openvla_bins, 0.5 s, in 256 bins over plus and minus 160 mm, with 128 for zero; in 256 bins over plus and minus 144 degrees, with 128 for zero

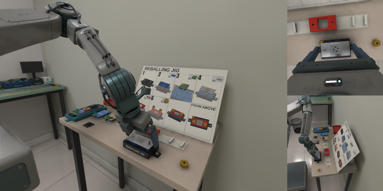R -9 147 483, 24 78 57, 81 16 -56, 110. Base. Camera 1118, 0 -96 -28

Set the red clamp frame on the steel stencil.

136 99 151 128 128 128 255 128 128 128
